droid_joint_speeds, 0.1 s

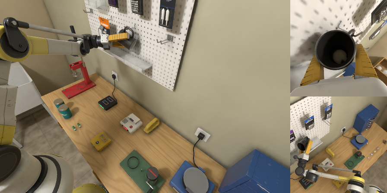R joints 14 43 115 -93 77 -135, 668 -423 604, -3 -100 4, -70 5 72, 106. Torso joints 347. Camera -146 -476 921, 72 -5 -69, -3 -100 4

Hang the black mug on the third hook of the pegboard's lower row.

[-0.18, -0.06, 0.05, 0.00, 0.18, -0.01, 0.05, 0.000]
